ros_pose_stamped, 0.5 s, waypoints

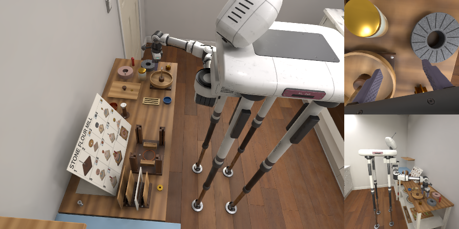R 555 -510 82, 9 -1 -100, 30 -95 3, 76. Base. Camera 387 745 1073, 1 -63 -77, -100 -8 5
pose: {position: {x: 0.5554, y: -0.5102, z: 0.0820}, orientation: {x: 0.987, y: 0.154, z: 0.047, w: 0.010}}
gripper: {position: 0.0764}
base: {forward: 0.0000, left: 0.0000, turn_left: 0.000}

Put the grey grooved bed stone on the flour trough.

pose: {position: {x: 0.5794, y: -0.5582, z: 0.0697}, orientation: {x: 0.977, y: -0.166, z: 0.126, w: 0.030}}
base: {forward: -0.0001, left: -0.0003, turn_left: 0.000}
